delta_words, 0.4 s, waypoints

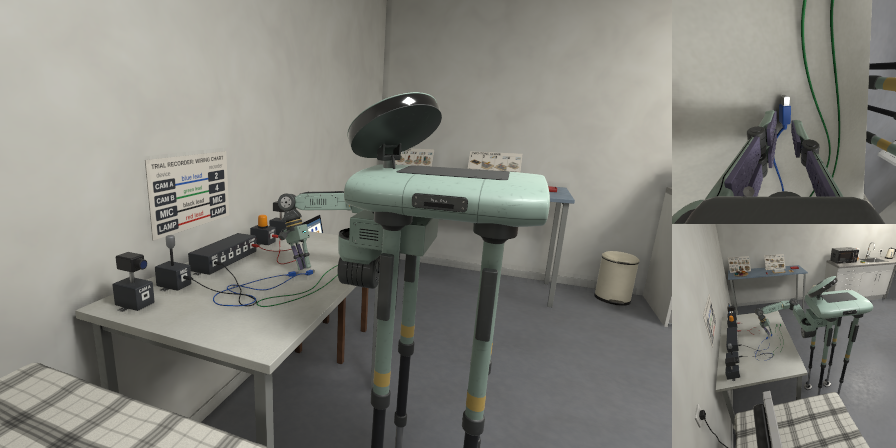R -109 556 1517, 28 93 -24, 70 -37 -61, 19. Base. Camera 598, 0 25 97, 100 -2 0

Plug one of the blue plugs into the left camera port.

R left 1 down 17 near 1 tipnear 1 tipright 2 B500500500
